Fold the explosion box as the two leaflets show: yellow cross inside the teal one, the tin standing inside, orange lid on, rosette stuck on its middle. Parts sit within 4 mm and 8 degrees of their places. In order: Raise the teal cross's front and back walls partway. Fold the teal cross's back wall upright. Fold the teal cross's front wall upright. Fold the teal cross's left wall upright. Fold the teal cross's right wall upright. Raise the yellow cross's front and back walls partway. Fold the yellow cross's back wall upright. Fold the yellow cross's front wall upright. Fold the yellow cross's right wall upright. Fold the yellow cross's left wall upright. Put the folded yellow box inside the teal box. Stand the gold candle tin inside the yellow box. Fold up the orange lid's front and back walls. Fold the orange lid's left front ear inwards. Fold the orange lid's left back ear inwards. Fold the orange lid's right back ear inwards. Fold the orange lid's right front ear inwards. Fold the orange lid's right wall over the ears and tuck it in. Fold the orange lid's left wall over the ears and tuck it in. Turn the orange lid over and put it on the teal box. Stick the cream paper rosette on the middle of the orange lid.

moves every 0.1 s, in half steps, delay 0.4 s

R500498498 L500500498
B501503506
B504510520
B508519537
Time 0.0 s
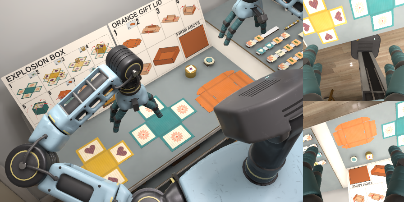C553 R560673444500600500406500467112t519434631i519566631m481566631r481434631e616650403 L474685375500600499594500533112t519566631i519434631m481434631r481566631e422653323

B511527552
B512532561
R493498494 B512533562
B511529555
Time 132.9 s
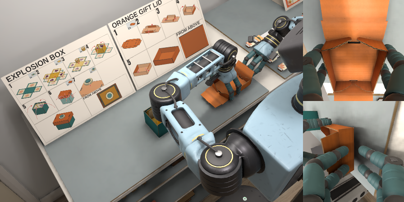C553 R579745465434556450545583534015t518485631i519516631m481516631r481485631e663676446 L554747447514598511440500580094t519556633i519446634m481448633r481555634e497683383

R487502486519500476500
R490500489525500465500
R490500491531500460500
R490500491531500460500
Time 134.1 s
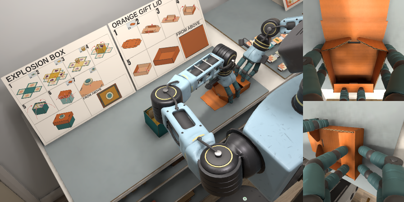C553 R573747461464589472571546554016t518484632i519516631m481516631r481484631e659671449 L554750447513599511440500580094t519556633i519446634m481448633r481555634e497684383

R493512494530500462500
R495510495521502472500
Rr500501500 Lt499490502i500517502r500478502
Rt499500500
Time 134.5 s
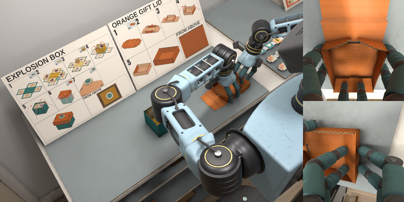C553 R573749461485598489578519560015t519484631i519516631m481516631r481484631e652669453 L554750447513599511440500580094t519556633i519446634m481448633r481555634e497684383

hold
hold
hold
R500500500503498497500t500499501i500495500m500494500
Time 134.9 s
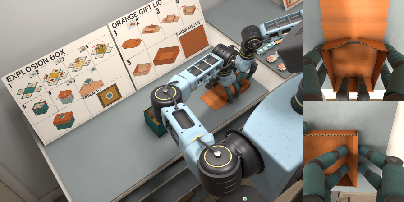C553 R572751460497600498580504560015t519484631i519516631m481516631r481484631e646668456 L554750447513599511440500580094t519556633i519446634m481448633r481555634e497684383

R502500500504498493500
Rm500494500
Rt500502499i500499499m500498499r500502499
R499500498502500499500t500511496i500488495m500487494r500516494
Rt500519492i500476487m500475486r500529486
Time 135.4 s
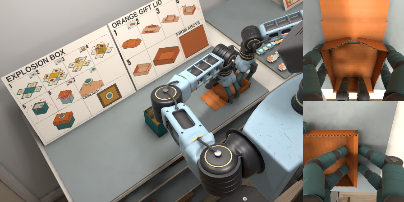C553 R573751461498600499580502560014t519484631i519514631m481514632r481484631e645668456 L554750447513599511440499580094t519556633i519446634m481448633r481555634e497685383

Rt500523488i500469480m500467478r500535479
Rt500520490r500532481
Rt500514493i500472482r500526484
Rm500471480
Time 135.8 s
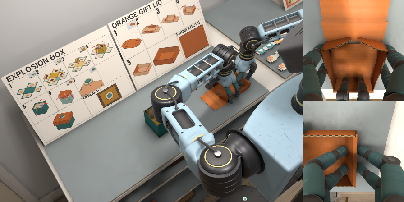C553 R573751461500600500580500561010t519486630i519512631m481511631r481485631e644668456 L554750447513599511440499580094t519556633i519446634m481448633r481555634e497685383

R499498498500500498500t500509496i500480489m500478487r500518490
R499498498503500497500t500505498i500486493m500484492r500513494
R499500498506500493500t500502499i500490495m500488494r500509496
R497500495508500492500t500501500i500493497m500491496r500506498
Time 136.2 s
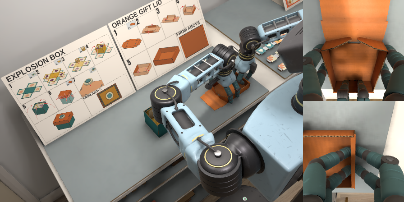C553 R573751461500600501580499560000t519492628i519508629m481508630r481491629e644668456 L554750447513599511440499580094t519556633i519446634m481448633r481555634e497684383

R497500495508500492500t500499500i500495498m500493497r500504498
R497500495507498489500t500499501i500497499m500495498r500503499
R499500496506500491500t500499501i500497499m500496498r500502499
Rt500499501i500498499r500501500
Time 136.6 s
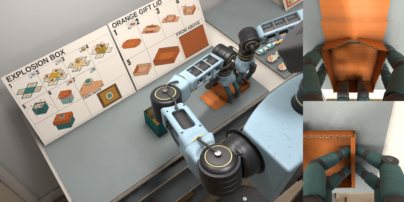C553 R573751461504600503580495560002t519490629i519508629m481508630r481490629e642668457 L554750447513599511440499580094t519556633i519446634m481448633r481555634e497684383

R499500498i500499500m500497499
Rt500499500m500498499r500501500
hold
Ri500499500r500501500
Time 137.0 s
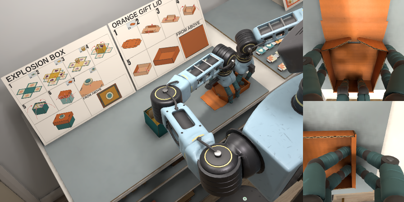C553 R573751461508599507579489560005t519488630i519509630m481509630r481489630e639668458 L554750447513599511440499580094t519556633i519446634m481448633r481555634e497684383

Rt500499500m500498499
R500500498497498505500t500496501i500503500m500502500r500497500
R500492498493498511500t500491501i500510501m500510501r500491501
R502464499490500514500t500488501i500515501m500515501r500486501
R508434502490500514500t500489501m500514501
R521438514m500509500
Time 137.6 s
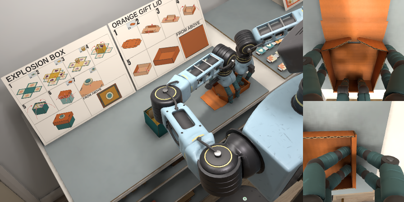C553 R573751461508599507579489560006t519488630i519510630m481509630r481489630e639668458 L554750447513599511440500580094t519556633i519446634m481448633r481555634e497684383

R535464523t500498500
R532496521
R519516513498500500500
R507518504
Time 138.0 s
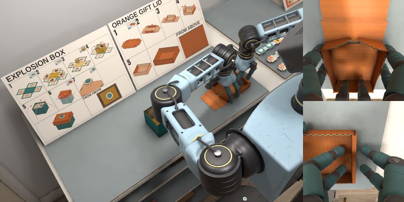C553 R574745462501600502579498561031t519476631i519523631m481523631r481477631e647666455 L554750447513599511440499580094t519556633i519446634m481448633r481555634e497684383

R500508498
R500492498
R500480498500504498500e500490500
R500476498500526498500e500486500
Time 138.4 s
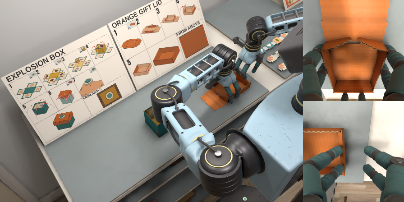C553 R578744465500600501579500561034t519475631i519525631m481525631r481475631e650667454 L554750447513599511440499580094t519556633i519446634m481448633r481555634e497685383

R500478498500550500500
R500484498502568500500
R500488498502576500500
R502490499500578500500
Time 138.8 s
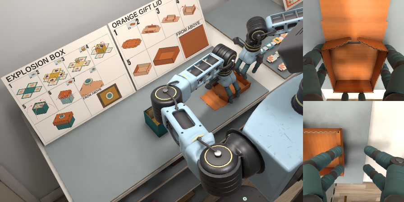C553 R578743465500600500580500560034t519475631i519525631m481525631r481474631e651666454 L554750447513599511440500580094t519556633i519446634m481448633r481555634e497684383

R502490499500580500500
R502490499500578500500
R500490498500574500500
R500492498500554500500
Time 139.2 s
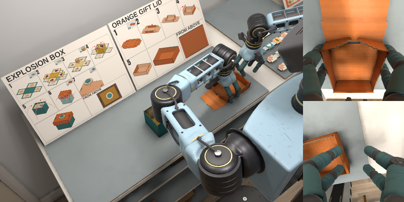C553 R578740465500600501597500526034t519475631i519525631m481525631r481475631e651665453 L554750447513599511440499580094t519556633i519446634m481448633r481555634e497684383

hold
hold
hold
hold
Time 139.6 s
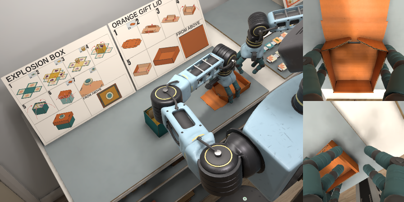C553 R579739465500600500598500483034t519475631i519525631m481525631r481475631e652665453 L554750447513599511440499580094t519556633i519446634m481448633r481555634e497684383

Rt500494500i500506500m500506500r500494500 L501496496t500492501i500513502m500516501r500484502
Rt500482500i500518500m500518500r500482500 L501494496t500497501i500504501m500505501r500495501
Rt500471500i500529500m500529500r500471500 L500490498t500501500i500499500m500499500r500501500
Rt500468500i500533500m500533500r500468500 L499484498t500503500i500497500m500497500r500503500
Rt500478500m500524500r500477500 L499462498t500505499i500495499m500495500r500505499
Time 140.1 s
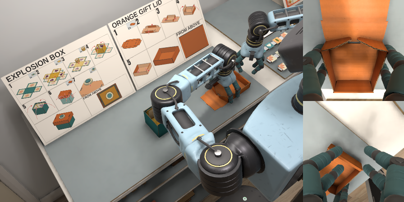C553 R579739465500600500597500474034t519475631i519525631m481525631r481474631e652665453 L554750447513599511440499580094t519556633i519446634m481448633r481555634e497684383

R497500495500504500500t500488500i500517499m500517499r500483499 L494438492t500513495i500486495m500484496r500514495
R488500489495524505500t500494499e493496502 L471430474t500514494i500485493
R480502482487548509500e493498502 L447440458t500509496i500489495m500488496
R473502477482566512500 L448462460r500505497
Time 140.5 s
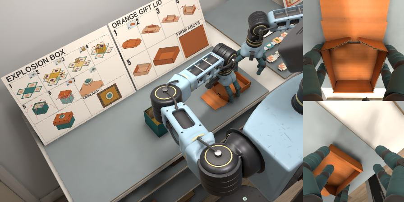C553 R579739465500600500597500475095t519443632i519554632m481554632r481446632e652665453 L554748447514598511440499580100t519559633i519443634m481445633r481557634e497683383

R470504472480574513500t500499500 L468482473m500497498
R470504472480578515500 Lr500502499
R473504475480574513500
R480502481485552511500
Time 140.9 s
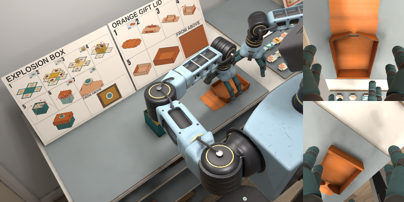C553 R577739464497600497591501459112t518435631i519566631m481566631r481434631e651665453 L549738443513598512440499580112t519572628i519429628m481431629r481569629e488678379

R488500489492528506500
hold
hold
R499498498500500500500
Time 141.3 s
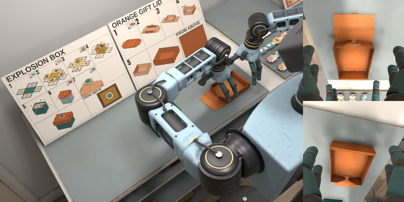C553 R572740460486598489566501425112t518434631i519566631m481566631r481434631e653667453 L547737441514598511440499580112t519572628i519429628m481429628r481572628e487678379

hold
hold
R487538486 L492506492497500505500t500488503i500511503m500510503r500488503
R479572478500498500500 L485514486493500511500
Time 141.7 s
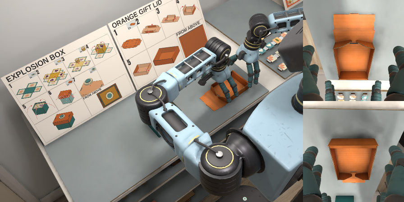C553 R571740459483598488560500420112t518434631i519566631m481566631r481434631e653667453 L547737441514598511440499580112t519572628i519429628m481428628r481572628e487678379

R479570478e465516516 L478520482490500514500m500509503
L476522481488500515500t500486501i500514501m500514501r500488501
L476524480488498515500t500487501i500513501m500514501r500486501
R499502496 L478522480488498515500t500488500i500512500m500513500r500487500
L486516484t500489500i500511500m500512500r500488500
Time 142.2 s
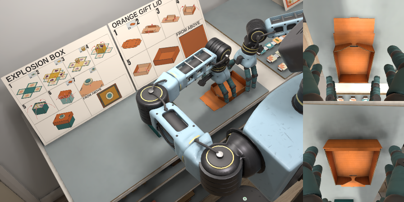C553 R568748457484598487561500420112t518434631i519566631m481566631r481434631e649669454 L545739439509599508440499580106t519561631i519438631m481437630r481562630e488678379

L492508490494500507500t500489500i500511500m500512500r500488500
L497502495t500489500i500511500m500512500r500488500
Lt500489500i500511500m500512500r500488500
Lt500488500i500511500m500512500r500488500
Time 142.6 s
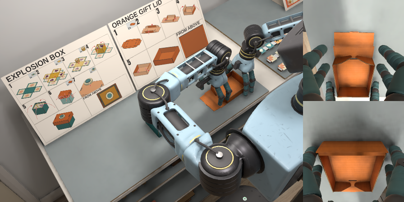C553 R568750456483598487561500420112t518434631i519566631m481566631r481434631e648669455 L541742437501600501439500580078t519546631i519452631m481451631r481548631e489678380

Lt500488500i500512500m500512500r500488500
Lt500488500i500512500m500512500r500488500
Lt500487500i500512500m500512500r500488500
Lt500494500i500513500m500512500r500488500
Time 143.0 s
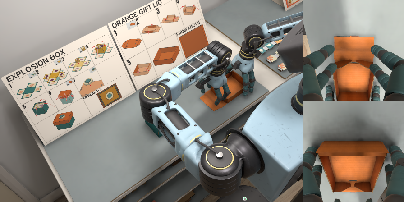C553 R568750456483598487561500420112t518434631i519566631m481566631r481434631e648669455 L541743436500600500440500580052t519532631i519464631m481465631r481535631e489678380

Rt500505500i500495500m500495500r500505500 Lt500494500i500506500m500505500r500495500
R499498498t500512500i500488500m500488500r500513500 Li500506500m500505500r500495500
Rt500512500m500488500 Lt500496499i500504499m500504499r500497499
Rt500511500i500490500m500489500r500512500 L499512496t500493498i500510497m500510497r500491497
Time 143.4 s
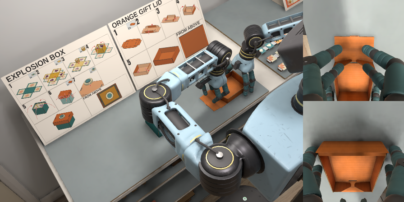C553 R568750456483598487561500420112t518434631i519566631m481566631r481434631e648669455 L541743436500600500440500580024t519518632i519477632m481478631r481521631e489678380

Rt500499500i500498500m500496500r500505500 L499528496t500500499i500502500m500502500r500498500
Rt500502501i500497501m500497501 L499540498500500498500t500502500
Rt500509501i500487502m500487502r500513502 L499544498
Rt500516501i500477502m500477502r500523502 L499532498
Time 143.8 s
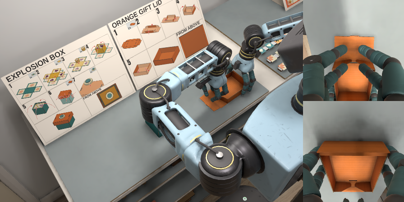C553 R567750456483598487561500420095t519446631i519557631m481555631r481445631e648669455 L541743436500600500440500580013t519514631i519484631m481484630r481516630e489678380

Rt500518501i500473501m500473501r500528501 L499518496
R499498498i500473501
hold
Ri500474501
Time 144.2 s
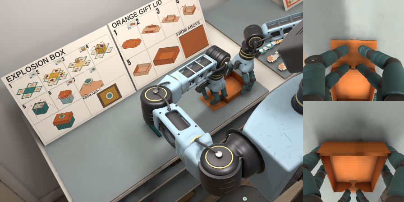C553 R567750456484598487561500420092t519447631i519555632m481554632r481447631e648669455 L541750436501600500440500580014t519515631i519485631m481485631r481515631e490682380

hold
L504498501
L515498508
L518498511
L515500508
L501486496504504499500
